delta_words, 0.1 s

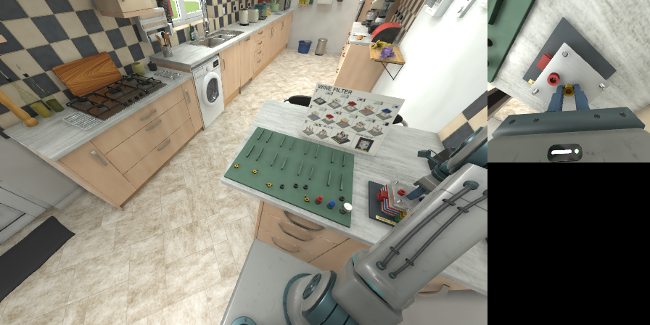R 654 558 309, 0 100 -1, 94 0 33, 21. Base. Camera 669, 0 76 65, 100 0 0

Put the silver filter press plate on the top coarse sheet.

R down 9 near 1 tipaway 0 close 14 B500500500
